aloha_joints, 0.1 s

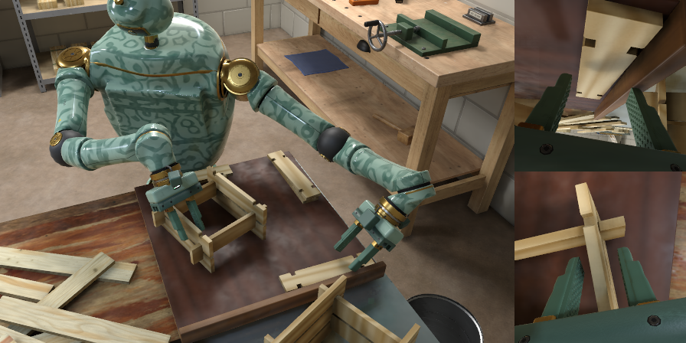R joints 91 -12 -65 74 79 -97 -124, 574 199 92, 36 43 -82, 76 -65 0, 36. L joints 59 59 -1 53 133 -126 -38, 561 551 53, 38 -59 -71, 87 49 6, 56. Torso joints 164. Base. Camera 1312 461 856, -78 -12 -61, -15 99 0
[1.026, 1.025, -0.013, 0.919, 2.328, -2.205, -0.668, 0.51, 1.585, -0.218, -1.126, 1.289, 1.376, -1.698, -2.170, 0.32, 0.164, 0.000, 0.000, 0.000]

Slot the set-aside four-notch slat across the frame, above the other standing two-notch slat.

[1.081, 1.019, -0.079, 0.894, 2.363, -2.263, -0.601, 0.52, 1.600, -0.220, -1.117, 1.288, 1.393, -1.713, -2.164, 0.32, 0.163, 0.000, 0.000, -0.001]
